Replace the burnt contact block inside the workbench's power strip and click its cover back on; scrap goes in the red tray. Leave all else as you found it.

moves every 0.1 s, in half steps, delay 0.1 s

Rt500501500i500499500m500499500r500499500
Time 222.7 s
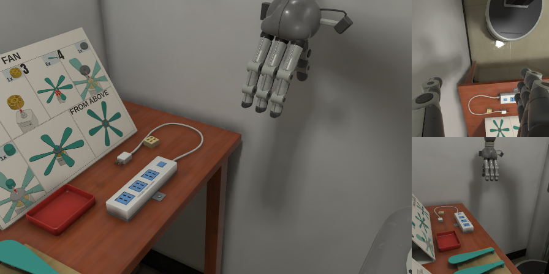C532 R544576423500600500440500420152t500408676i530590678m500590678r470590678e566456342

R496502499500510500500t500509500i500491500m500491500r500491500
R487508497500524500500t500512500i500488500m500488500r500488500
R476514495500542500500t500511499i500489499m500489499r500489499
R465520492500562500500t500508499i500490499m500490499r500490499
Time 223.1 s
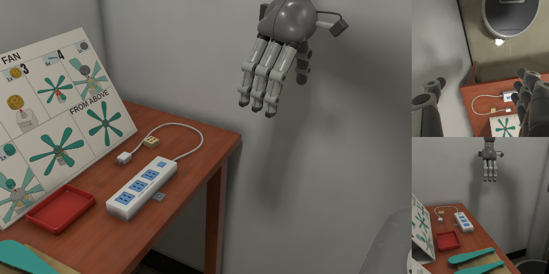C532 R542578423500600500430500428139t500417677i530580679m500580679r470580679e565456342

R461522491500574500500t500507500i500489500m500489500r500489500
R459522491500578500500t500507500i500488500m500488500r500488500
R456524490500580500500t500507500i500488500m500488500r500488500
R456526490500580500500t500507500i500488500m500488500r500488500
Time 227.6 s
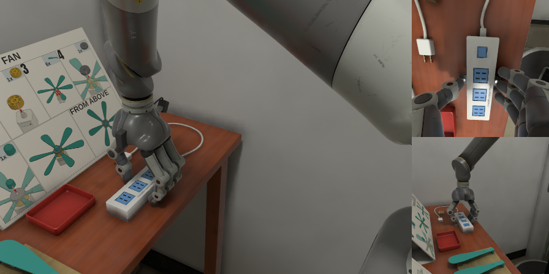C532 R473626409500600500588500453067t500454676i530544678m500544678r470544678e494492337

Ri500495500m500495500r500495500
Rt500505500i500495500m500495500r500495500
Rt500505500i500495500m500495500r500495500
Rt500505500i500495500m500495500r500495500
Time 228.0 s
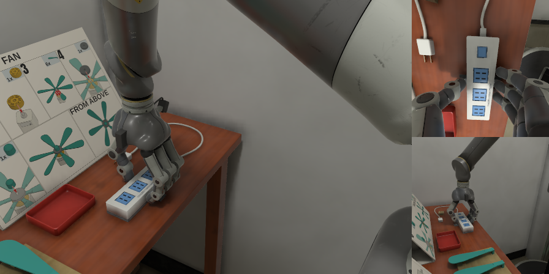C532 R473626409500600500588500453056t500459676i530539678m500539678r470539678e494492337

Rt500505500i500495500m500495500r500495500
Rt500501500i500499500m500499500r500495500
Rt500510498i500495499m500495499r500495499
Rt500521494i500489497m500489497r500490497
Rt500530490i500484496m500484496r500485496
R500494500
R500486500t500529490i500484496m500484496r500484496
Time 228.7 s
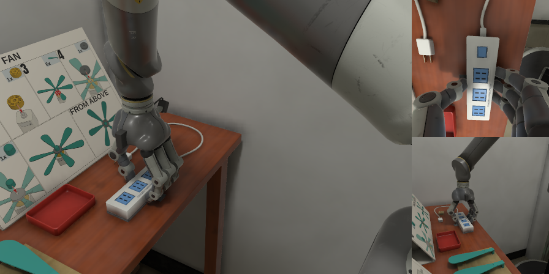C532 R473627409500600500588500453048t500463676i530535678m500534678r470534678e494492337

R500480500
R501478498
R502476500
R503466505
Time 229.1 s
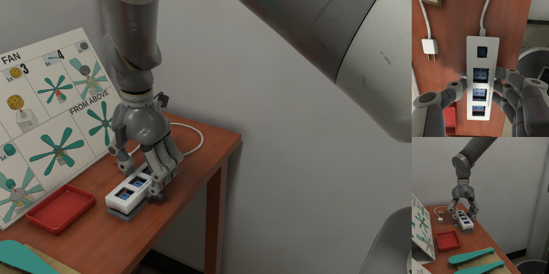C532 R473623409500600500588500453048t500463675i530535678m500534678r470534678e494490336

R519464520
R538470538498500500500
R557482560e532494548
R570496572498498500500
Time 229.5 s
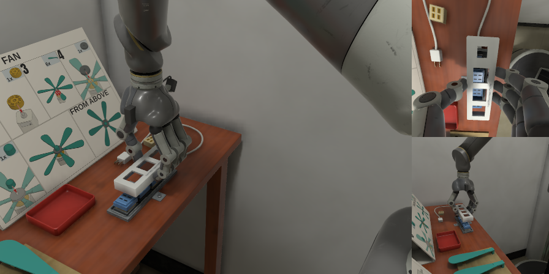C532 R479616415500600500588500453048t500463675i530535678m500534678r470534678e498487337

R575504575
R573508573
R571508574500500502500
R568512572
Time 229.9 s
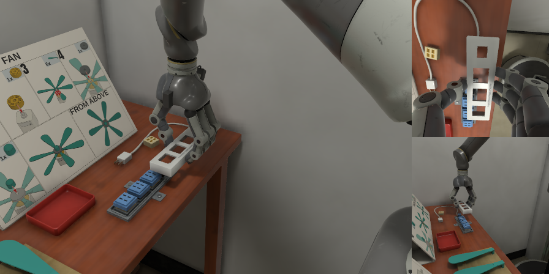C532 R495617431500600499589500454048t500463675i530535678m500534678r470534678e505489351

R558518562500500500500
R545526551
R531534538504502499500
R523540527
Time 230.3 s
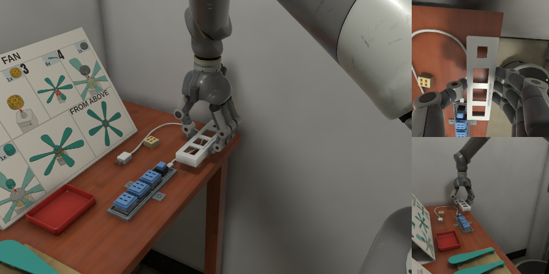C532 R507622444499600499589500453048t500463675i530535678m500534678r470534678e510496363

R511536514502502500500
R503526505
R500514500
hold
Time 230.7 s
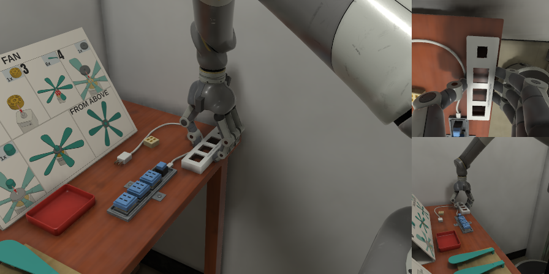C532 R509629447500600499588500452048t500463675i530535678m500534678r470534678e511502367

hold
R500500500t500526492i500486497m500486497r500486497
R500498500t500512497i500495499m500495499r500495499
R500498500t500497500i500505500m500505500r500505500
R500496500t500491501i500509500m500509500r500509500
Rt500490501i500509500m500509500r500509500
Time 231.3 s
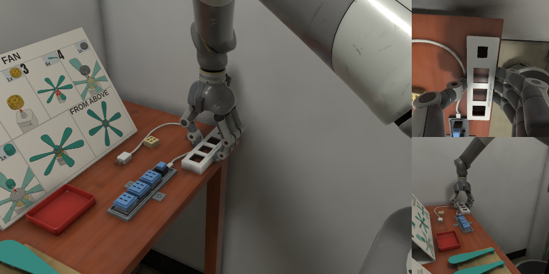C532 R509628447500600500588500452050t500463675i530536678m500536678r470536678e511502367

R500494500t500491501i500506500
R500484500t500496500i500502500m500502500r500502500
R498472499
R491464490
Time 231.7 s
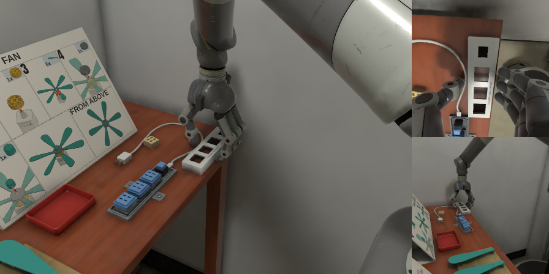C532 R509626447500600500588500452067t500454676i530544678m500544678r470544678e511500366

R486464483
R481476480
R483492479
R489498488
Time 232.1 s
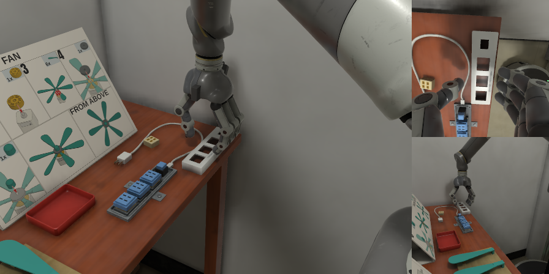C532 R506620444499600500588501452067t500454676i530544678m500544678r470544678e510495362

hold
hold
hold
Rt500498501i500504501m500502501r500504501
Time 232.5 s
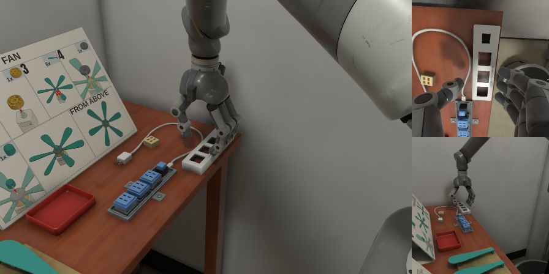C532 R504619443500600500588500452067t500454676i530544678m500544678r470544678e509495361

Rt500487504i500518502m500513503r500518502
Rt500470504i500554495m500530503r500554495
Rt500460500i500564486m500535501r500562488
Rt500468498i500552484m500534497r500558479
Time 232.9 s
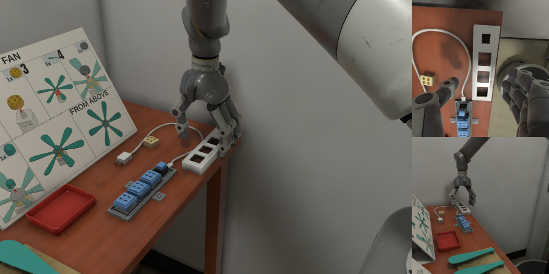C532 R504619443500600500588500452103t500437680i530576680m500563682r470576680e509495361

Ri500529486r500529486
Rt500488496i500514491r500515490
Ri500511492r500509493
Rt500495498
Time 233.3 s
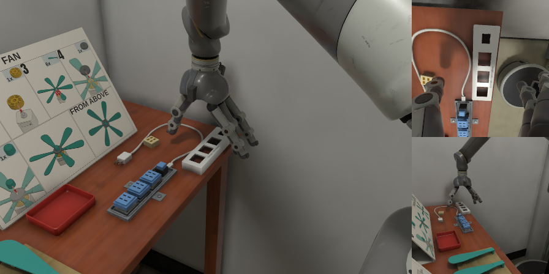C532 R504619443500600500588500452152t500411677i530618662m500590678r470619662e509495361

R497500497t500506499m500492500
R494500491t500512500i500502498m500489500
R486500485500500498500m500489500
R480500478t500510499m500490499
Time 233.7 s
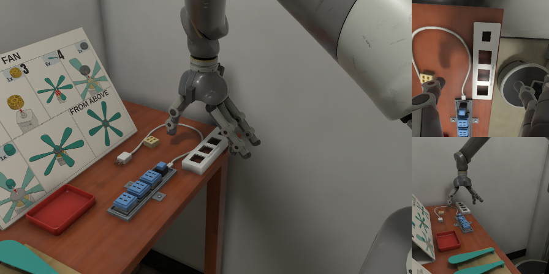C532 R504619441500600500588500452141t500417676i530624657m500581679r470625657e509494360

R473500471t500508499m500490499
R469498464t500507500m500489500
R464498459500500498500t500506500m500488500
R461498458t500506500m500488500
